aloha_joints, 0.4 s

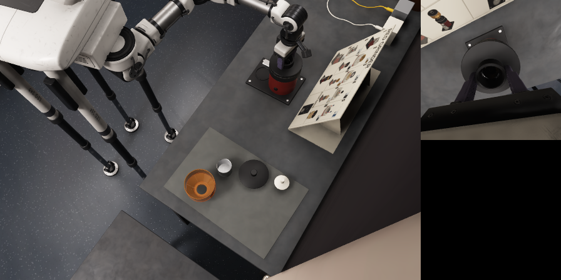R joints -72 97 86 87 -97 -94 7, 739 261 176, 0 0 -100, -40 -92 0, 56. Torso joints 639. Base. Camera 834 -534 1324, -20 33 -92, 94 34 -8
[-1.254, 1.699, 1.500, 1.526, -1.699, -1.647, 0.125, 0.51, 0.639, 0.000, 0.000, 0.000]

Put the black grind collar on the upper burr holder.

[-1.255, 1.667, 1.469, 1.539, -1.661, -1.671, 0.964, 0.42, 0.641, 0.000, 0.000, 0.000]
